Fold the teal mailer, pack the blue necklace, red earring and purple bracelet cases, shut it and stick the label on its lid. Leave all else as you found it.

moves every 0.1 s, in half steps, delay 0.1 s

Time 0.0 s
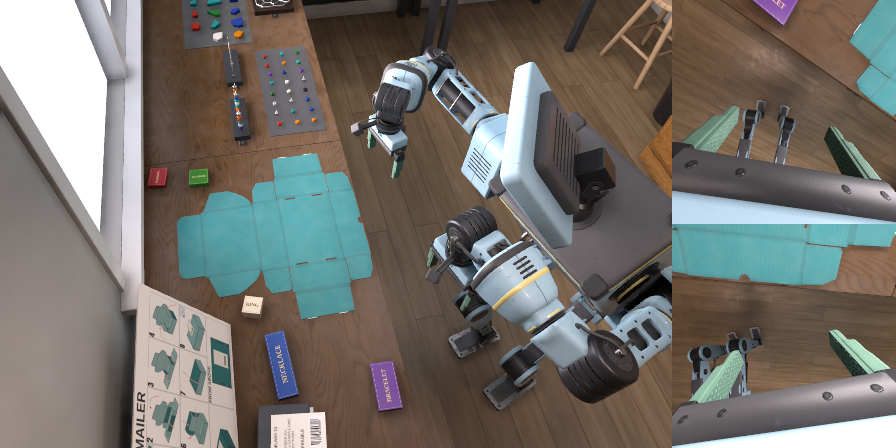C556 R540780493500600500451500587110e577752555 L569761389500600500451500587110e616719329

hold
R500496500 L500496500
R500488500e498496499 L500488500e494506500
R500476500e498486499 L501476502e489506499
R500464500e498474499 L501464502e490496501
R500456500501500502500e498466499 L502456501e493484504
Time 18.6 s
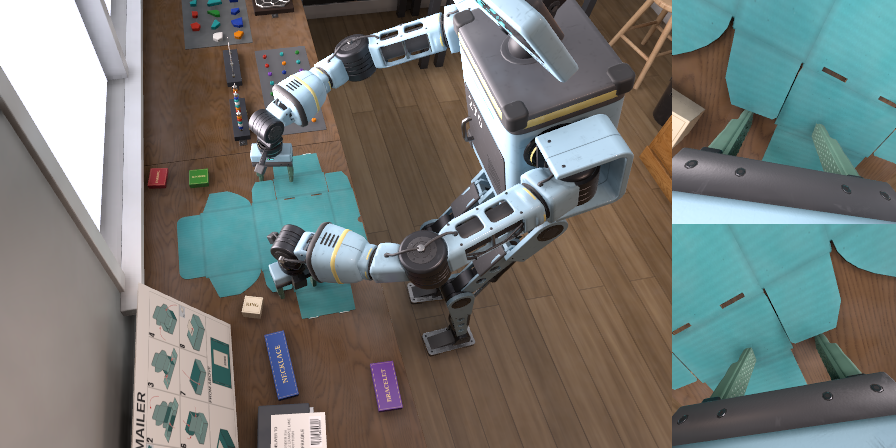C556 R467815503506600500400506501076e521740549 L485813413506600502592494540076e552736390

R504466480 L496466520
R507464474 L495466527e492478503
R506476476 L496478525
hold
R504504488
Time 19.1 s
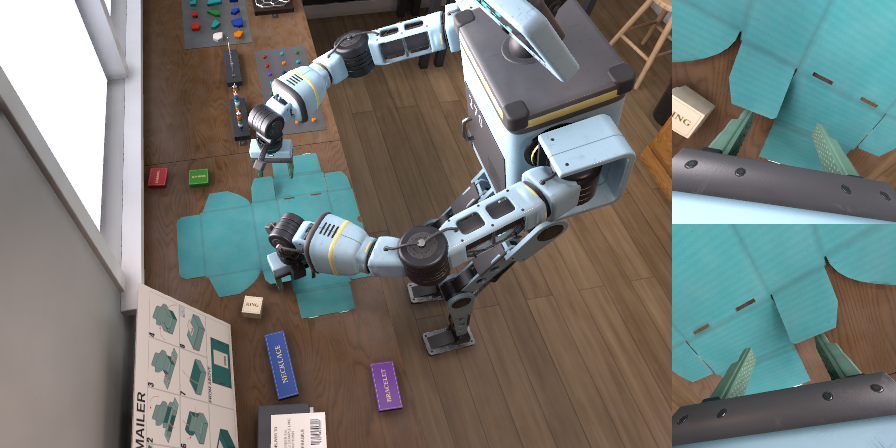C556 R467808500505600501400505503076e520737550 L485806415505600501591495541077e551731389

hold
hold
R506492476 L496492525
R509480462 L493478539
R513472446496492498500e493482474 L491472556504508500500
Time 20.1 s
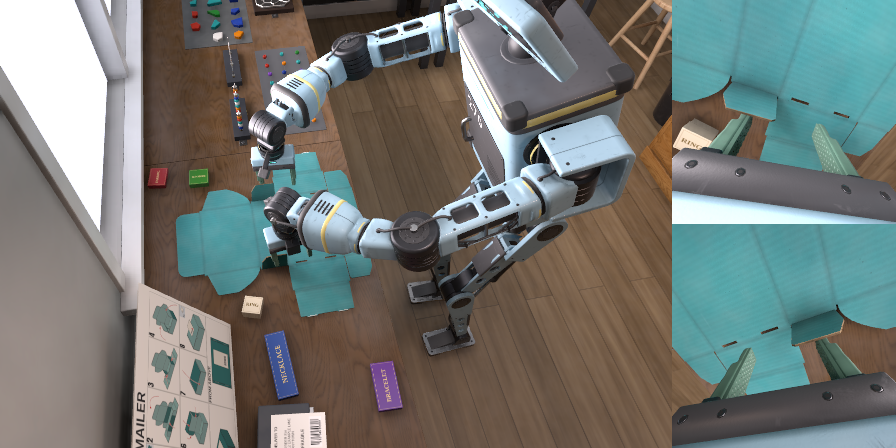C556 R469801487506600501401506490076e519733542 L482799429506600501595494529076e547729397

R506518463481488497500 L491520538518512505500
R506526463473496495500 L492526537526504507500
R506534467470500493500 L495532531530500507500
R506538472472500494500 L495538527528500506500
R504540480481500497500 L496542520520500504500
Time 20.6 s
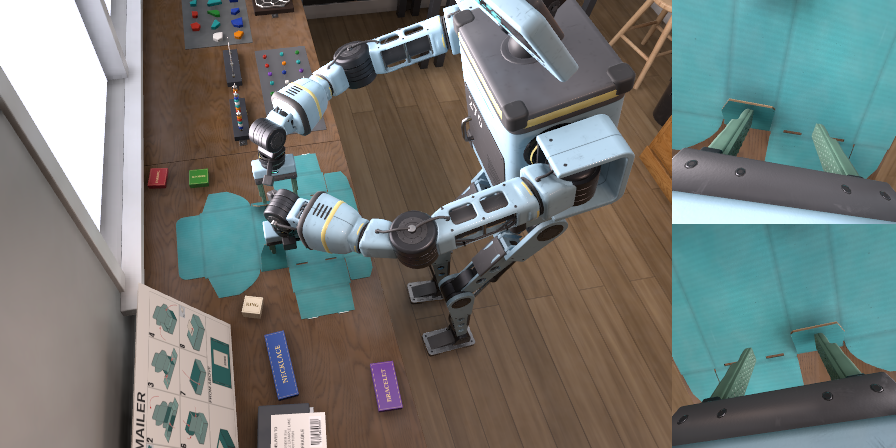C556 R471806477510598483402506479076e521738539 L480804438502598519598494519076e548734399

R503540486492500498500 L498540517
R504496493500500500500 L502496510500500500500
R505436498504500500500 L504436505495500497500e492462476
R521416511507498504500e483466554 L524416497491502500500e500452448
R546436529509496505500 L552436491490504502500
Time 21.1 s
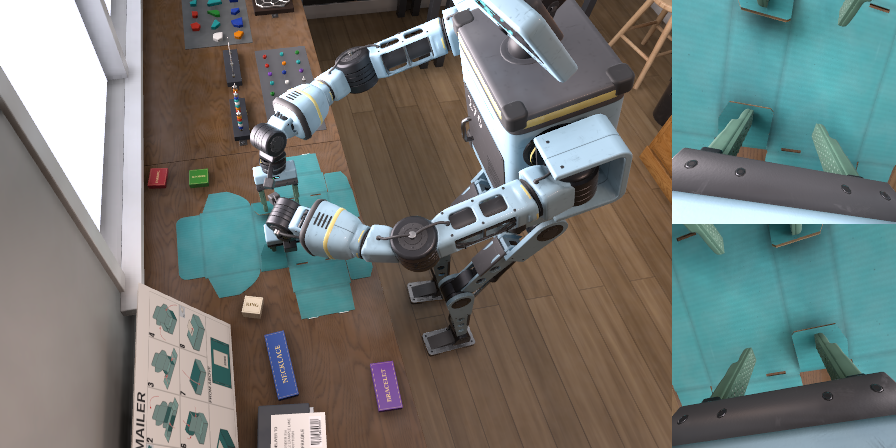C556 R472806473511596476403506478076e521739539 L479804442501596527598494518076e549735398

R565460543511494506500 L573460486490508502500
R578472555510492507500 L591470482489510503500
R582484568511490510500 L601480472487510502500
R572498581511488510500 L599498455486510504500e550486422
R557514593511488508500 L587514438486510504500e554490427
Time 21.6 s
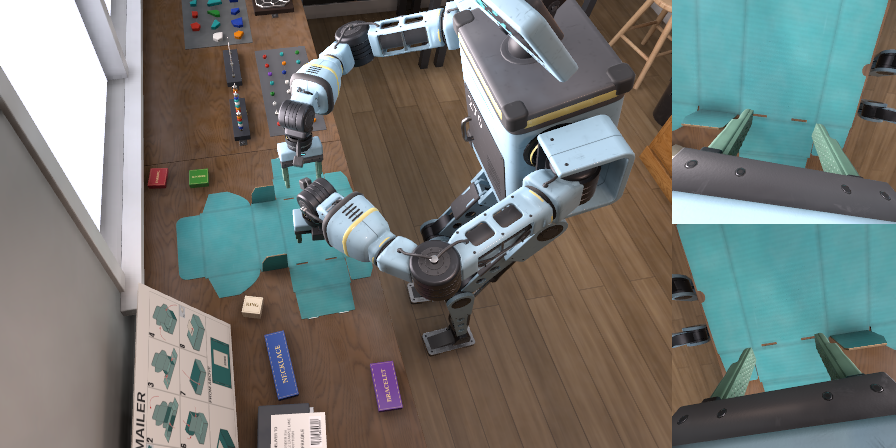C556 R489794485505599485404500473076e522737563 L499792438499599516599499512076e557729378

R537532601511490508500 L573530421486512504500e558498433
R520550594511490508500 L558550420486512504500e553508447
R508574574513490509500e526510545 L538574436486510504500e538520470
R502580548511490508500 L520578458487510502500
R498548521 L507548479
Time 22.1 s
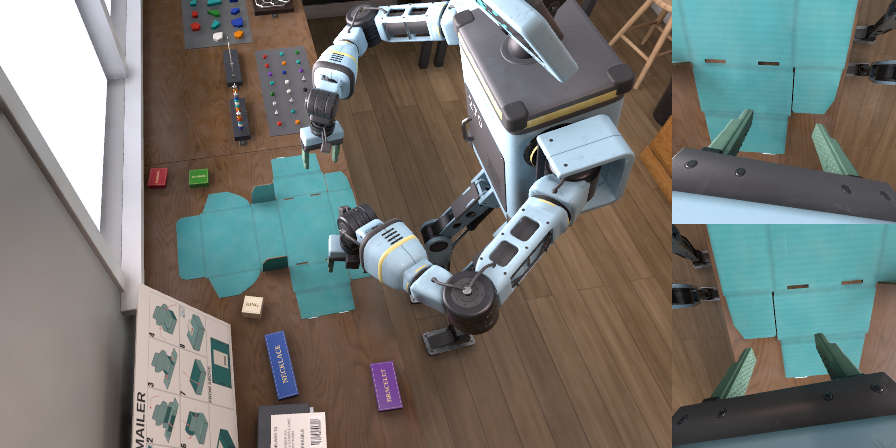C556 R498804509496600495407495463076e529738583 L517803419494600503600506502076e570730362

R499516506 L502516492497502501500
hold
hold
R495514497500498500500 L499514502500498500500
R491528495 L496528503
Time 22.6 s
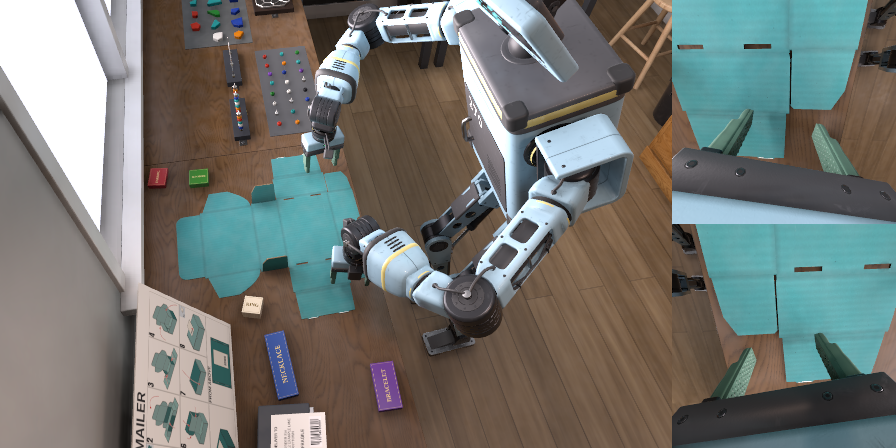C556 R498811512495600497408494460076e531739583 L518809416494600500600506498076e572732362

R495530493502498501500 L497530505498498499500
R498520490504500502500 L497520510
R502512483 L498512517497500501500
R504512475 L495512527
R505510473 L495512527
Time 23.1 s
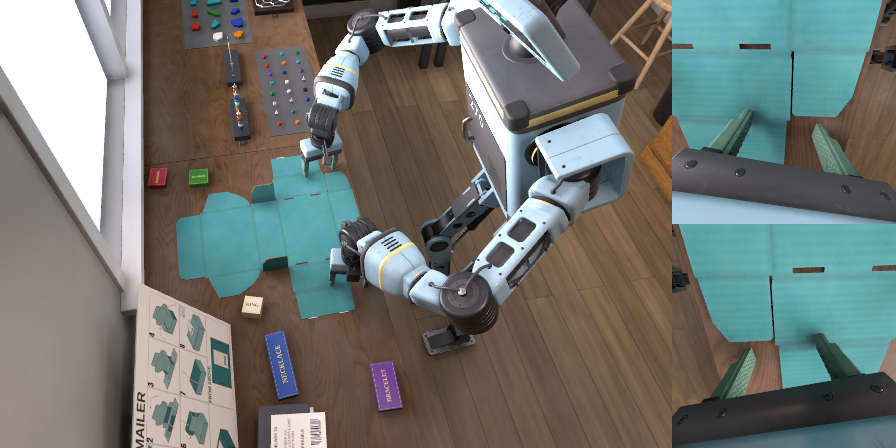C556 R497815511495600501409495459076e530741580 L518813417495600497600505499076e570734365

R503508481 L497508519
R503502486 L497504514
R502498488 L498498512
R501492494 L497492510
R502484492 L497486510
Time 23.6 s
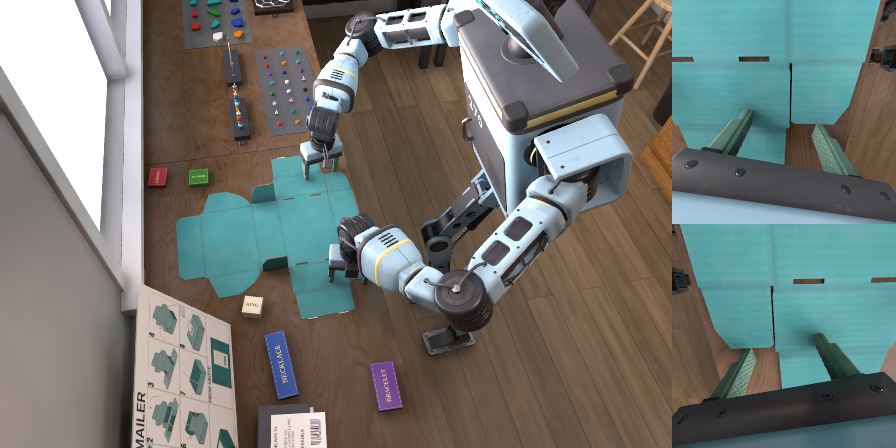C556 R498815509495600501409496458076e529742578 L517813419495600497600505498077e568735366

R501476489 L497478510
R502474488 L498474512
R504472484 L496470516
R503476486 L497474514
R500498500494502499500 L500498500506498501500
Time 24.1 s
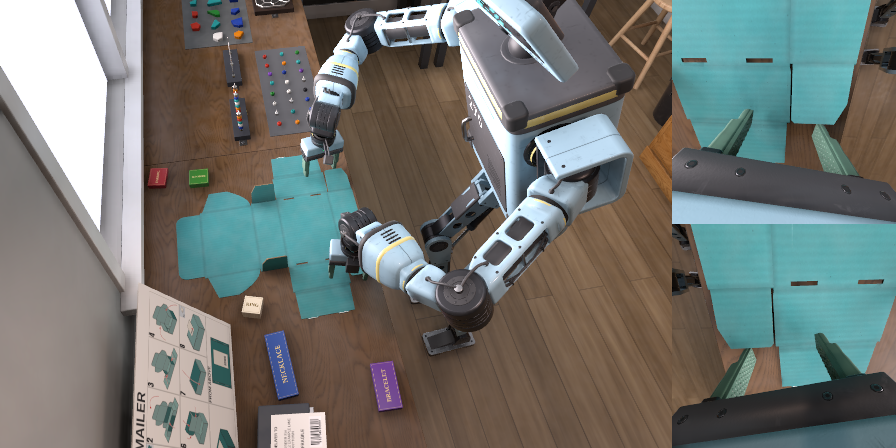C556 R498809508494600501409495459076e528740579 L517808420494600497600506499077e568733365

R495524518 L505524482
R495538518496502500500 L506538480504498500500
R498536508 L502536492e504508500
R502520492 L498522508
R505504482 L495502518
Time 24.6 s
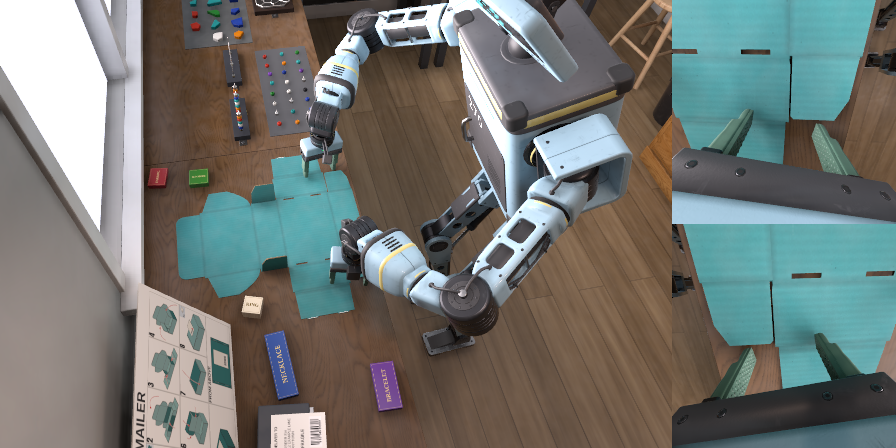C556 R497815510494600498409494460076e530742581 L518813418494600500600506499076e570734364

R505492482 L496492516
R503480486 L497478514
R504466480 L495466522
R507464474 L495464527
R506476476 L494476524
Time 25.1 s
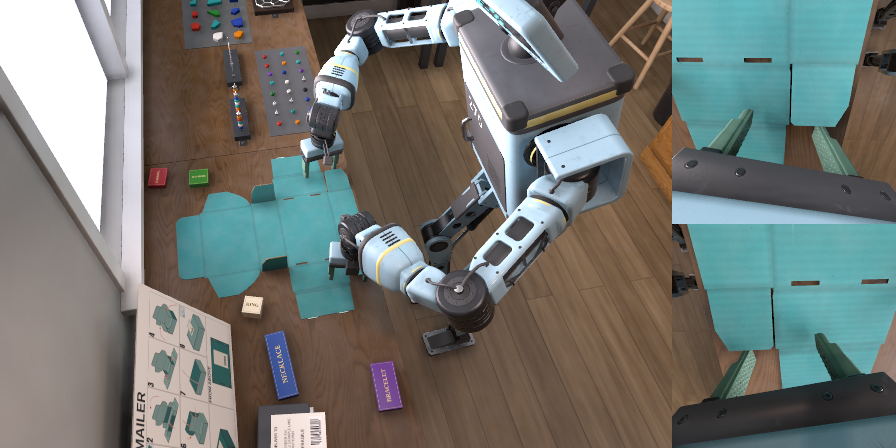C556 R498811508494600499409494459076e529741579 L517809420494600498600505499077e568733365

hold
L497502514
hold
R504502484e496496495 L496500516
R506490472 L494490528
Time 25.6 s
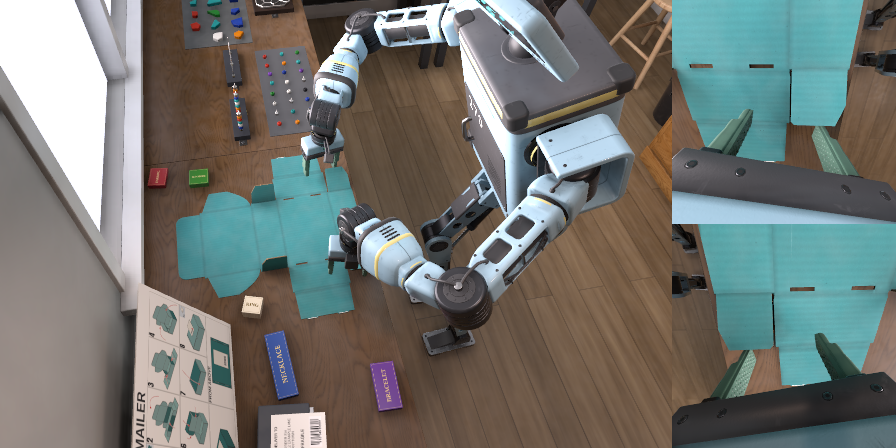C556 R498808507494600499409495458076e528740578 L517806421495600498600505498077e567731366

R510478455 L490478545
R514476444496506500500 L487474559505492503500
R510476451497512501500 L489476551503486504500
R508476455497522501500 L490478545501478503500
R511484458497528501500 L492484541502472501500
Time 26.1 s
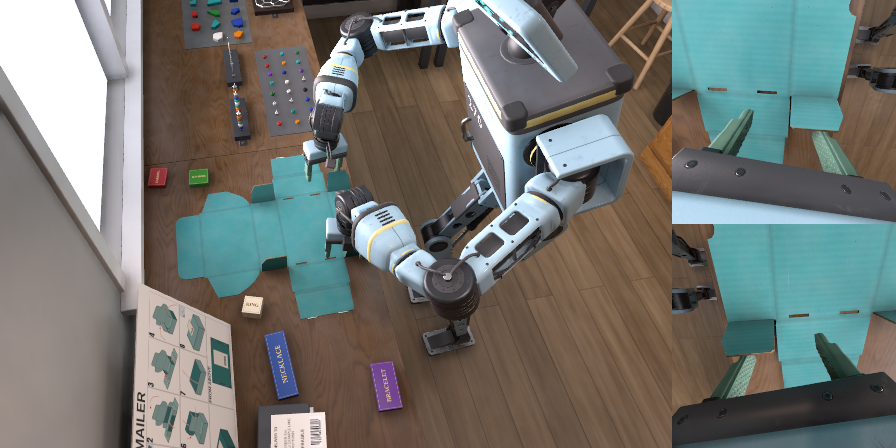C556 R500802496495600498407494464076e525739572 L514800432494600500600506505076e563731371

R511498463494524499500 L493498539506476501500
R509510462488516498500 L493510539512484502500
R507520461480510496500 L494522537520492504500e505518503
R507528465474504493500 L492528537528498506500
R506534472472500494500 L495534531530500507500
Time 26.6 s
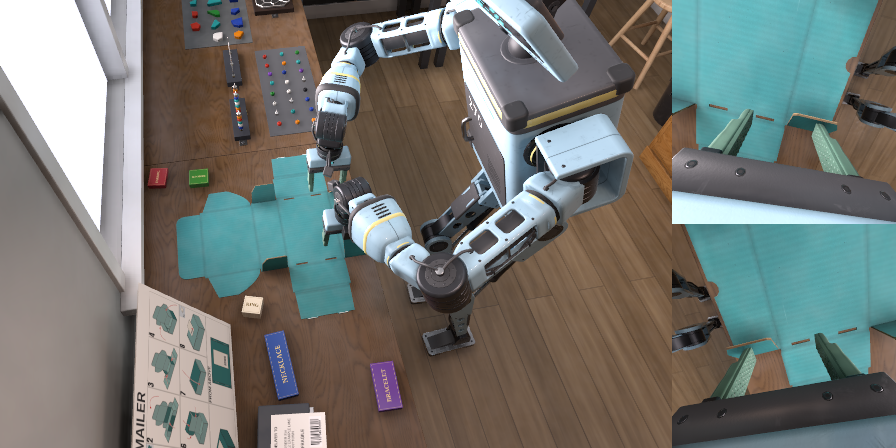C556 R503803485496599487402494480076e525742566 L512802443492599510598506521076e560734375

R504540475473500495500 L495538527527500505500
R504542480481500497500 L497540519516500504500
R503532486494500499500 L498532512
R501482494502500501500 L497482505498500499500
R495430497505498503500 L492432498494500499500
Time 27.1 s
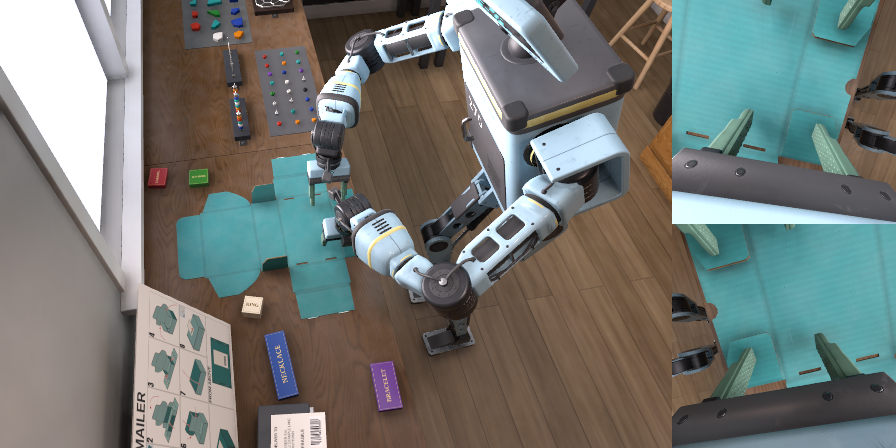C556 R504812480500596472402494481076e529750568 L511810448489596525597506522076e564742375

R468416506508498502500 L471418482493502501500
R444434511508496502500 L452434466492504498500
R421456517508494502500e475458482 L436456450490506497500
R410472525510492503500 L427472441489508499500
R414486543510492503500 L438488424489508499500e489474503
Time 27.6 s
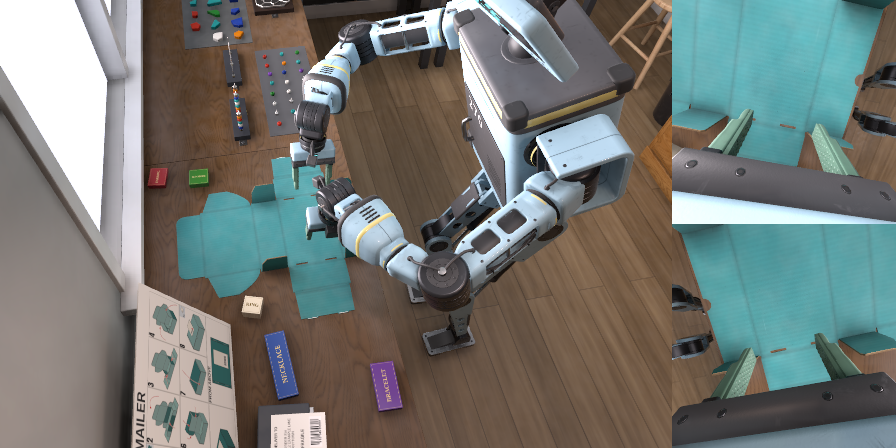C556 R490795483498598479403493477076e524740565 L500793440490598519598506518076e560732375

R426496563510492503500 L456496411489508499500e501478489
R444506581510492503500 L482506402489508499500e516486474
R460516589510492503500 L500518401489508499500e526496464
R463518596509492505500 L507520397491508500500e531498462
R466520595509492505500 L510520399491508500500e530498464
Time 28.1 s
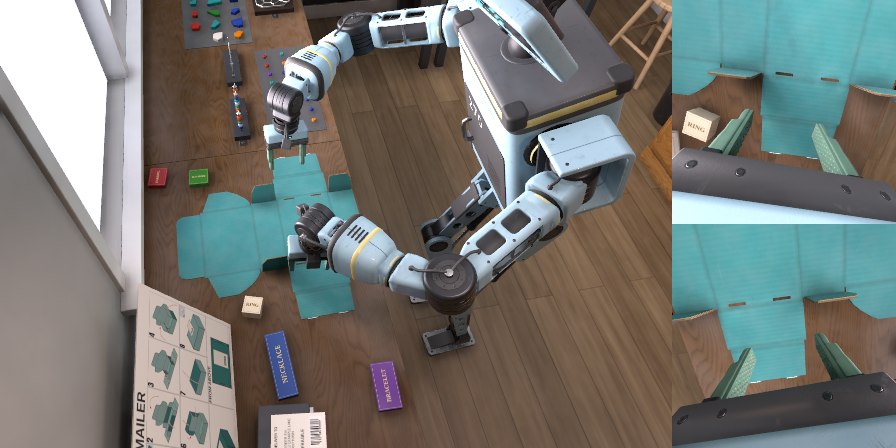C556 R474796503497599488405494469076e522734569 L493794415493599510599506509076e561728371

R467522593509492505500 L508520400489508499500
R470534591510492503500 L509534405489508499500
R475554568508492502500 L506554429491508500500
R485574546508494502500 L506574451491508500500
R496554520506496501500 L505554478494504499500
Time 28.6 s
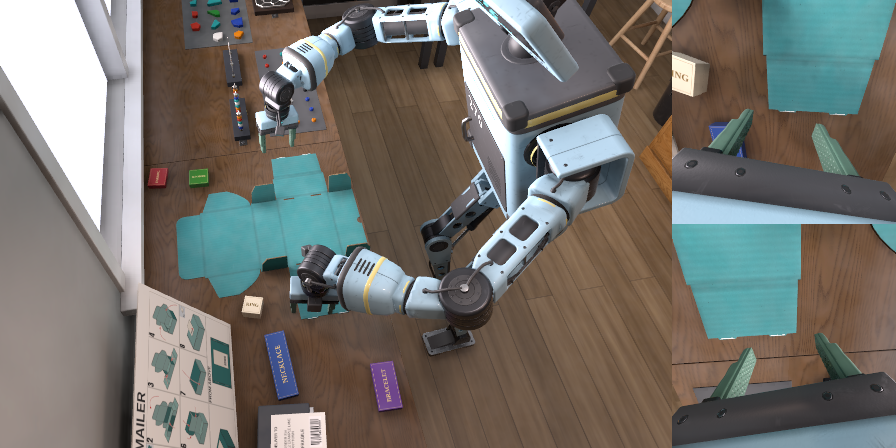C556 R466806525495600496408494461076e526735577 L495805392494600502600506501076e568729364

R499516506504498502500 L501516494
hold
hold
hold
hold
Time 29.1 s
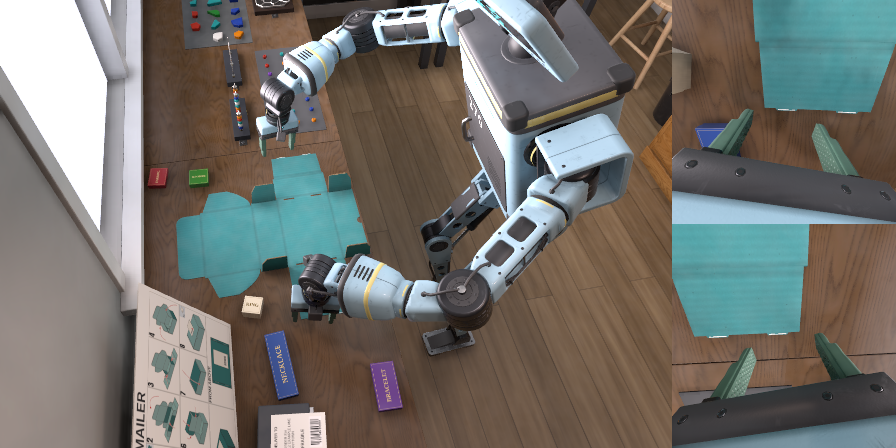C556 R466811527494600498409494459076e526738576 L495809390494600500600506500076e568732365

R501516498 L498514504
R503528499 L497528505498502499500
R505532496502500496500 L497532505497502496500
R502522492506500494500 L496522507497500494500
R502512483 L498514517
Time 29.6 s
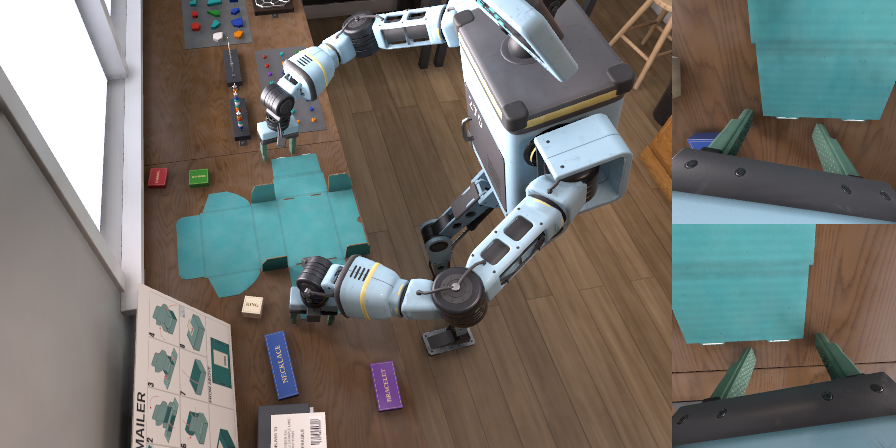C556 R466815527496600499409496459076e527740575 L495813391496600499600504499077e567734368

R504510475 L496512525
R504508475 L496510525
R503506486 L497508519
R503500490 L497502514
R502496492 L498498512
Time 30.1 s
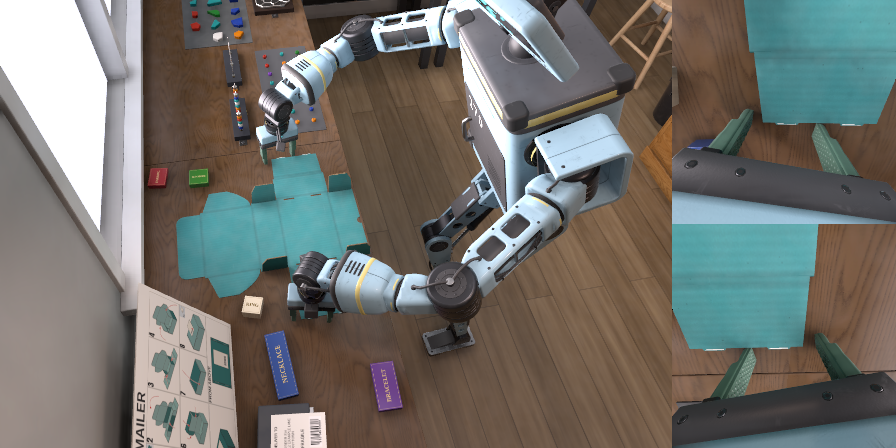C556 R467816524498600501409499458076e525740571 L494814393499600497600501498076e564734371

R501490494e497490505 L497492510e499490497
R502486492 L497488510
R501482489497502501500 L497482510
R502482488 L499482511
R501474485 L497474514
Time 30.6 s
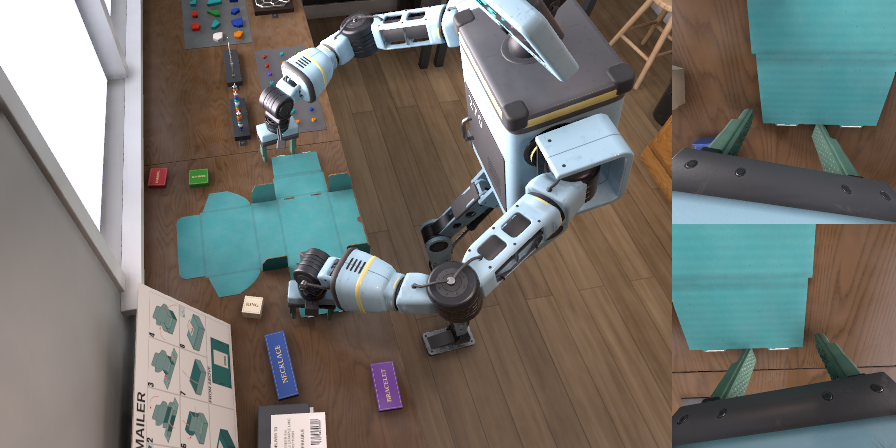C556 R467813524497600502409498459076e525738572 L494811393498600497600502499077e564733370

R505472482 L497472519503498499500
R507470474 L495470527
R508468468 L492468532
R508468459 L490468540
R506476472498504499500 L494476528503496504500
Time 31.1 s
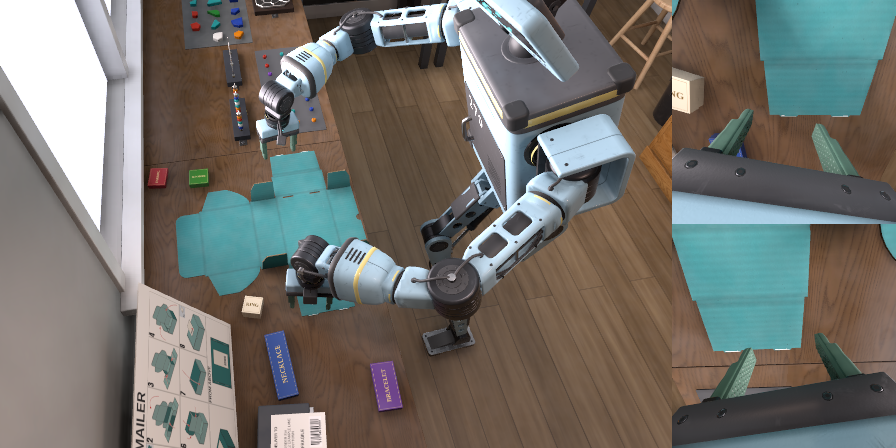C556 R468805519497600501409498459076e524735572 L493803398498600498600502498076e563729370

R496494520496514503500 L505494482503486506500
R489518560494522506500 L514518439503476506500
R488552561495528504500 L516550440502472505500
R494570537496526503500 L510570464501474503500e514526496
R498554517500516500500 L504554484500484500500
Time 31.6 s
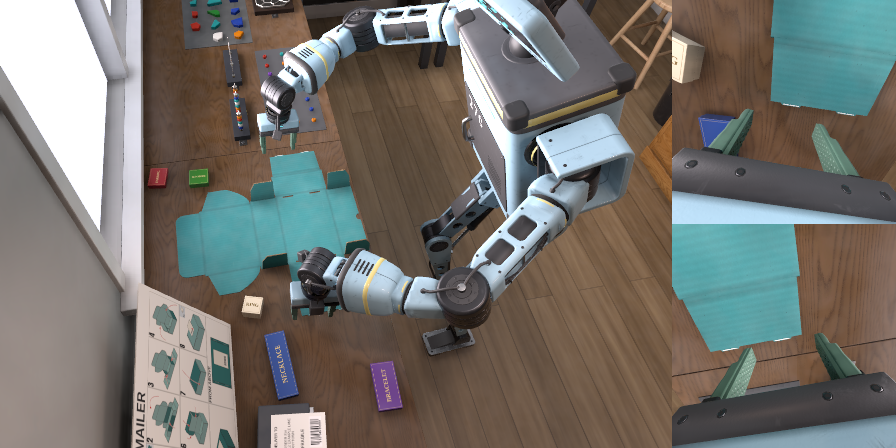C556 R466810527494600498403494475076e526737577 L495808391494600499599506516076e567731366

hold
hold
hold
R494500499504476497500 L499502515500522496500
R489502499506456494500e487488477 L498502530497540492500
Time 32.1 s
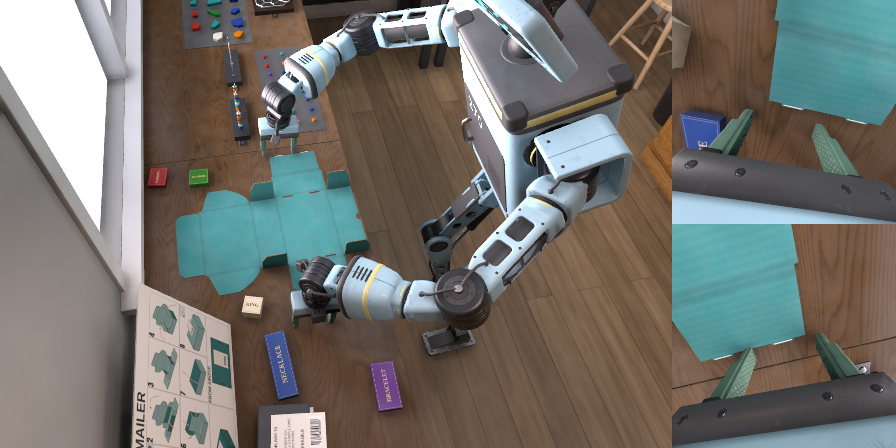C556 R466814528495600499403494477076e527740576 L496813390494600498598506519076e568733366

R492510498503466495500 L496508525497530494500
R499516497 L498516512
R505512487500498500500 L500514513
R506510476 L498512521
R506508476 L497510523
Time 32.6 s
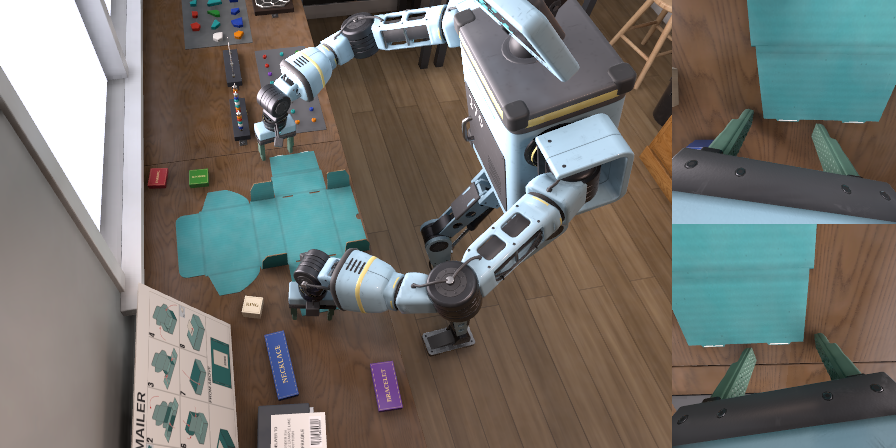C556 R465816527498600501409498458076e525739572 L495814394498600497600502501076e564734371

R504506484 L497508519
R504500488 L497502514
R503496490 L498498512
R501490489 L498492512
R501486489 L498488512
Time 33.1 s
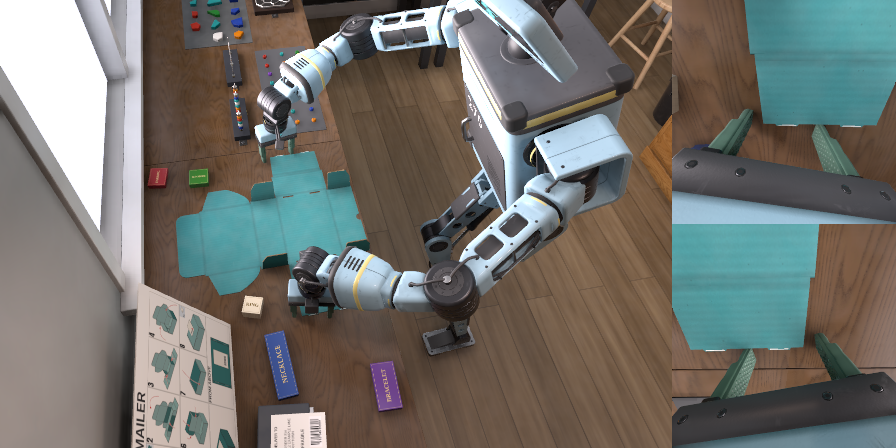C556 R465816526498600502410499457076e525739571 L495814395499600496600501500077e563734371

R501490489
hold
hold
R501490489 L497490510
R502480488 L496480512
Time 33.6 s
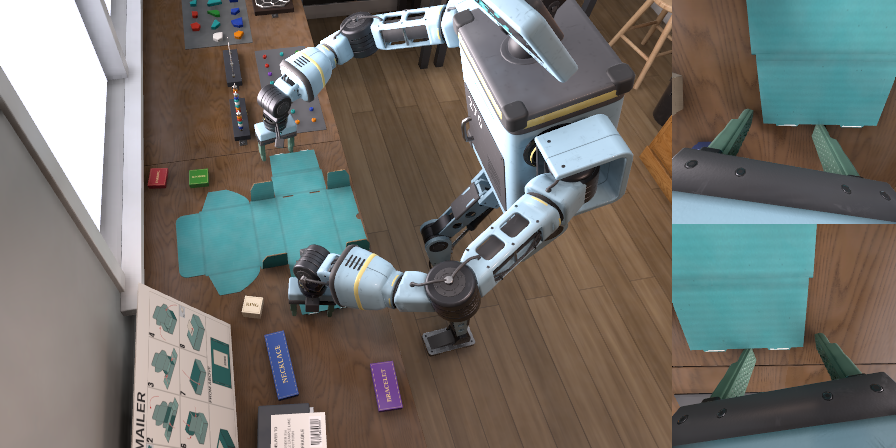C556 R465814526497600502410498457076e525738572 L495812396498600496600502500077e564733371

R503472486 L497474514
R505472482 L497472519
R506470476 L494470524
R507468470 L494468528
R508470463 L492470537
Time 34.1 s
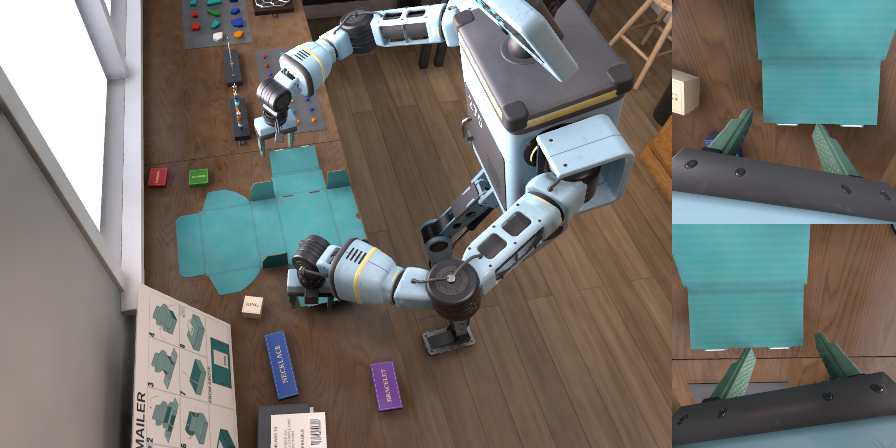C556 R466806523497600501409498458076e524736573 L494805399498600497600502500076e563731370

R505476478499504502500 L495476522502496501500
R496494516495512504500 L504494484504488505500e514492482
R488520557493522505500 L513520441504478509500e535502464
R489552560495528504500 L516554440503472506500e531520476
R494574537499526502500 L512572465501474503500
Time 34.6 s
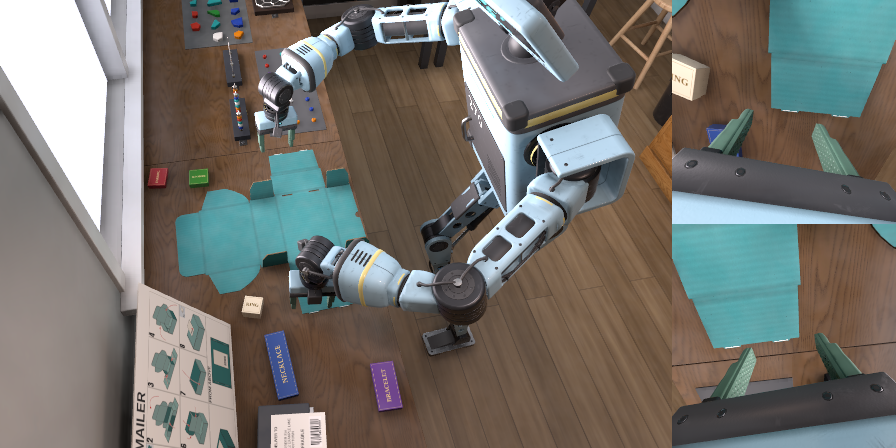C556 R465806527494600498405494469076e525735576 L495804395494600499599506512076e566729367

R497554514500516500500 L504552484500484500500
R498518504
L500500500
hold
hold
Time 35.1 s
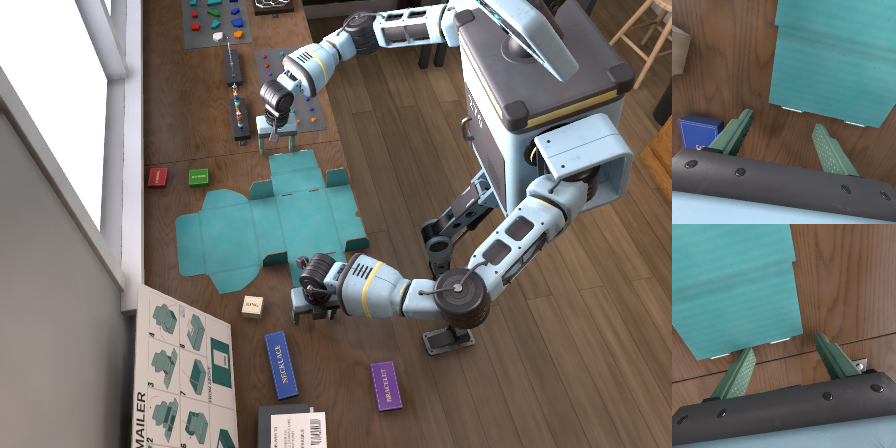C556 R465814530494600499403494478076e527739576 L496813392494600499597506522076e567733367

hold
R496500498502476496500 L498500512498522495500
R494500494506456494500 L497500523497542492500
R495508493505468496500 L496508520498532495500
R501516494 L497516510
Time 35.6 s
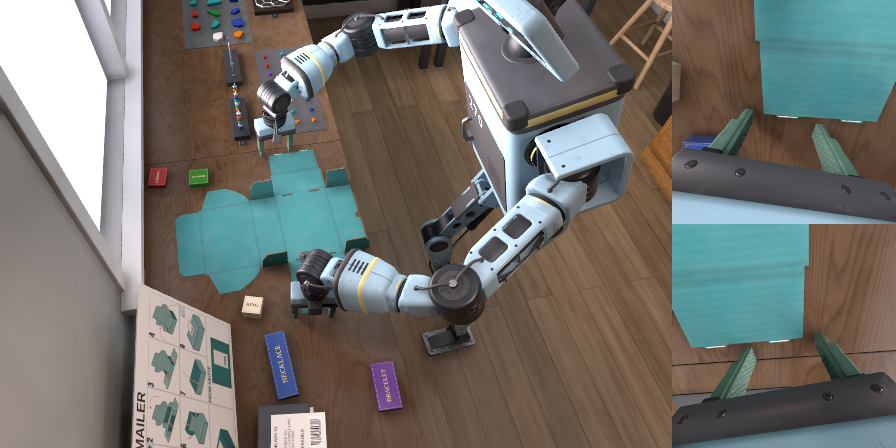C556 R464815529497600500409497459076e526739574 L495813395497600499600503503076e565734369

R503514490501498498500 L499514511
R504510484 L496512516
R505506482 L495508518
R505504487 L498506517
R502502492 L498504512
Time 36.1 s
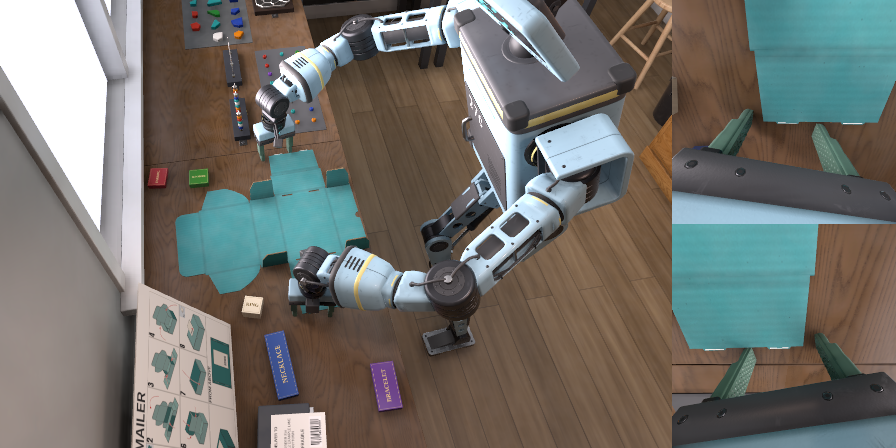C556 R464816527498600502410499457076e525739571 L495814396499600498600501500076e563734372

hold
hold
hold
R500506500 L499506502
R500508504 L501510498
R500514504 L501516498
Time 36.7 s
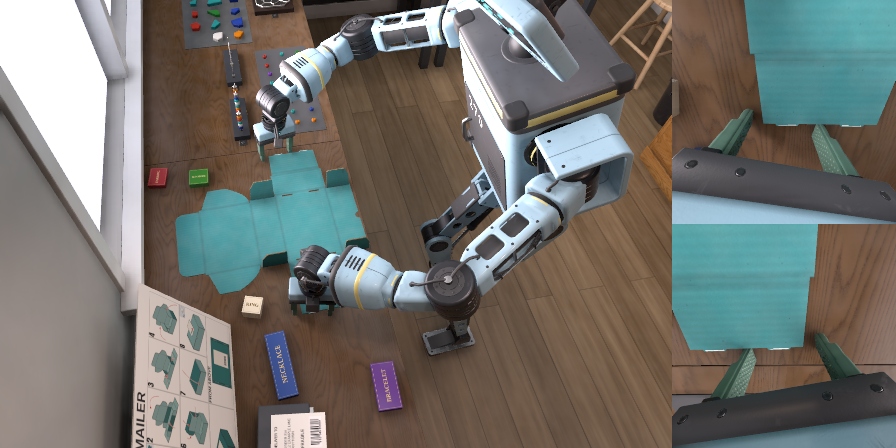C556 R464816527498600501410498457076e525739571 L495814397498600498600502500076e564734371

R499518502 L501520498
R500520496 L499522506
R502518488 L498520512
R502516488 L497518514
R503510490e500500509 L498512512
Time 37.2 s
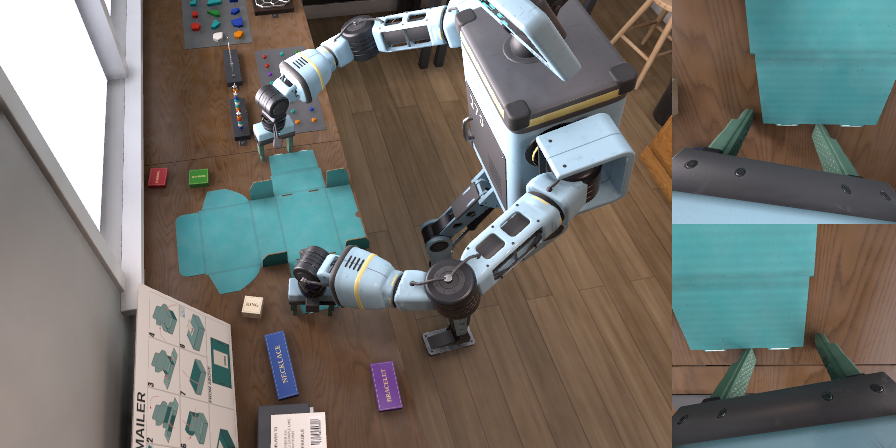C556 R464816527499600502410500457076e525739570 L495814397499600498600501501076e563735372

R502506492 L497508510
R502502492 L498504508
R501494494 L498496508
R501486494 L498488508
R502476492 L496478507
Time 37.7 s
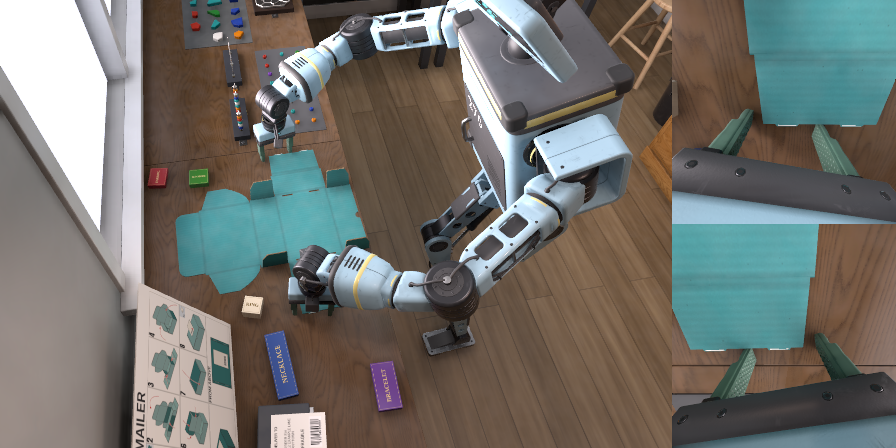C556 R465816527498600502410499457076e525739571 L495814397499600498600501500077e563735371

R503472490 L497472510e498480495
R503470486 L497470514
R503468481 L495468518502498501500
R506470476 L495468522
R508470472 L492468528
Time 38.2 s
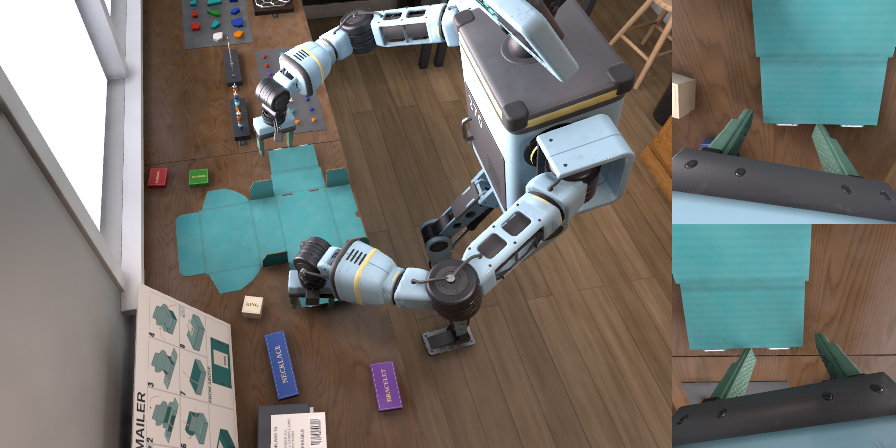C556 R465808526497600502410498457076e524736573 L495806398498600497600502500077e563730370

R509474466 L492472532
R506480472497504501500 L493478530504496502500
R497500510494514503500 L503500490504486505500
R489526551492524507500 L514528448504476509500
R489558555495530504500 L516558445503470506500
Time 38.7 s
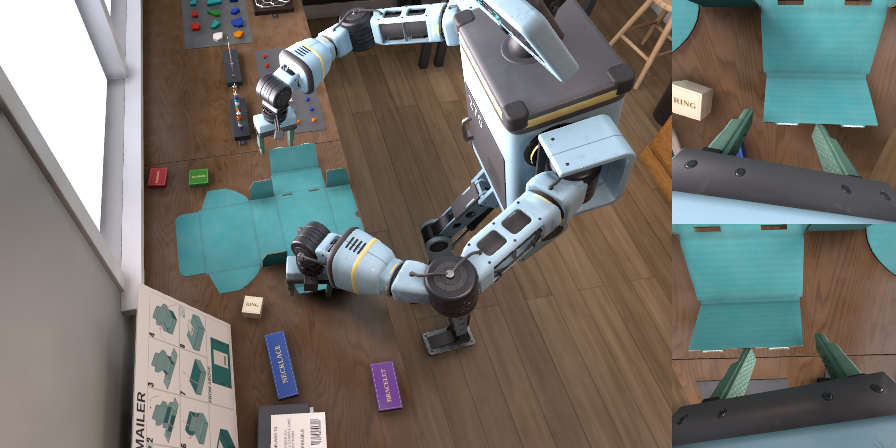C556 R465802523496600500408497460076e524734574 L494800402497600498600503504076e563728370

R493572535497528501500 L510572464503472504500
R497552514498516499500 L504552484500484500500
R497518505 L500518496500494500500
hold
hold
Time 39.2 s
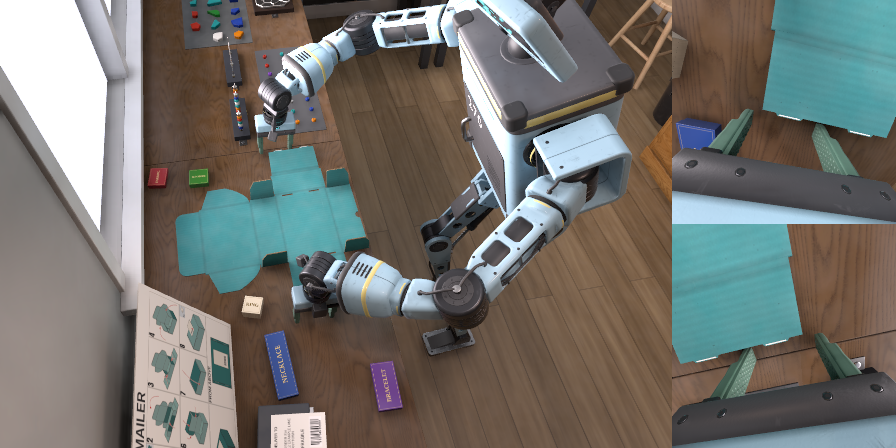C556 R463814531494600498403494477076e527739576 L496813393494600499597506522076e567734367

hold
hold
R505496482e495492497 L494496520
R511488467e493492492 L491488538e482492513
R512472461e493490492 L491472543
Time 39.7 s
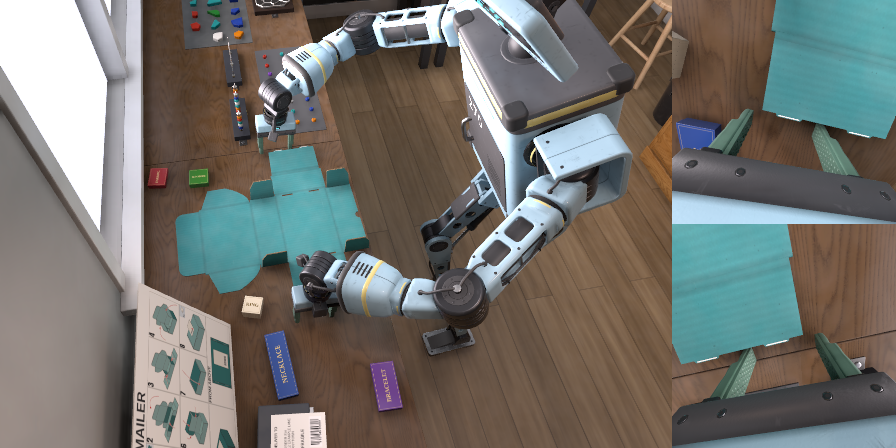C556 R464814530494600498403494477076e527739576 L496812395494600499597506523076e567734368

R512454452 L490454549
R517442439 L485440562
R518436432 L484436569
R513428437 L483430566
R516430431499502502500 L483428570
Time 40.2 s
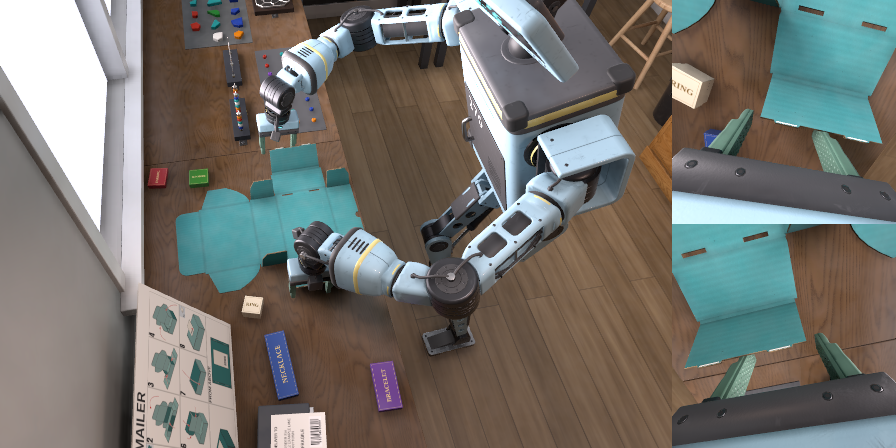C556 R467801519495600499403495476076e524734574 L493799406495600498598505521076e562729370

R520444424 L484442577e464472538
R518456419 L482456581
R517474421 L481474578
R516486427e487492448 L482488572
R516500436 L484500564
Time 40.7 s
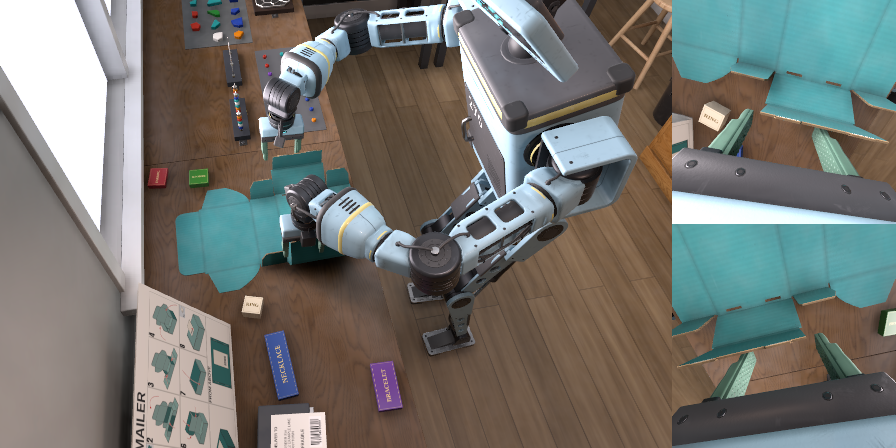C556 R471787499494600499403494477076e519730563 L488785426494600499597506522076e553723381

R512500447 L488498553
R506464472 L494462528
R505424496500500500516 L502426510499500502534
R528442508499500497500 L527450526503500499500
R553488507500502491500 L552502557507500495500e502504501
